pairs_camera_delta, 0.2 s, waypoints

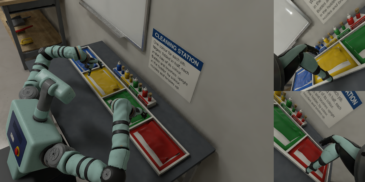R -5 150 1130, -5 71 70, 81 -38 44, 81, tips 12 -10 103, 18 89 104, 3 89 105. L -264 -130 1402, -3 71 71, -68 51 -53, 81, tips 12 10 103, 18 -89 104, 3 -89 106. Base. Camera 1066, 7 -73 -68

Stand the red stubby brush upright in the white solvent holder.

done
